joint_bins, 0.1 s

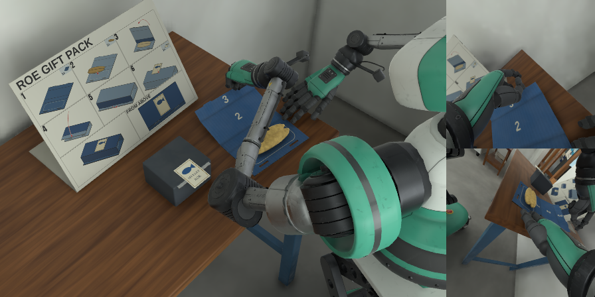R joints 82 30 -105 63 140 -54 -93, 523 -66 792, 0 15 -99, -18 97 15, 30, tips 55 104 74, 27 143 97, 4 155 100, -18 144 98, -40 123 85. L joints 47 20 -48 90 -1 -80 62, 618 113 868, 20 8 -98, -93 -29 -22, 0, tips 33 -78 94, 29 -110 122, 5 -40 64, -10 -38 59, -22 -37 56. Torso joints 259. Base. Camera -379 596 1953, 59 -25 -77, -40 -92 -1

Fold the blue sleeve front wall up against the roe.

128 128 128 128 128 128 128 40 128 128 128 128 128 128 128 128 128 128 128 128 128 128 128 123 131 127 133 124 130 131 0 128 128 128 128 128 128 128 128 128 128 128 128 128 128 128 128 128 128 128
